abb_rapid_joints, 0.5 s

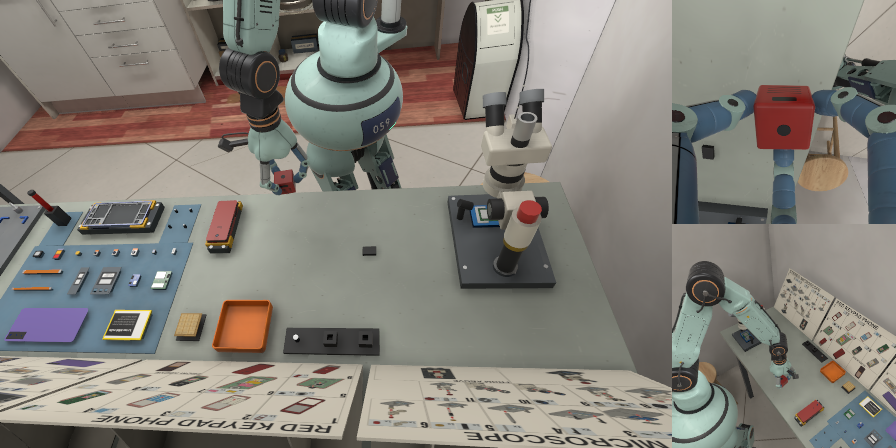R joints 68 22 130 10 26 168, 131 -350 944, 0 -1 -100, -42 91 -1, 42, tips 0 -31 146, 26 16 146, -23 13 146. Torso joints 311. Base. Camera 682 -597 1514, -52 33 -79, 67 74 -13
MoveAbsJ [68.1,21.8,129.6,10.2,26.3,168.1], vmax, fine, tool0;
g_MoveTo 42.4;
Set_thumb [0.0,-30.6,146.0];
Set_index [26.3,15.8,146.3];
Set_middle [-23.0,13.0,145.7];
Set_torso [310.7];
Set_base [0.0,0.0,0.0];

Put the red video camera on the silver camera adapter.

MoveAbsJ [52.4,10.7,129.5,7.2,36.4,165.8], vmax, fine, tool0;
g_MoveTo 28.0;
Set_thumb [0.0,-23.4,143.7];
Set_index [15.6,9.2,142.8];
Set_middle [-14.2,8.8,142.7];
Set_base [0.2,0.1,0.0];
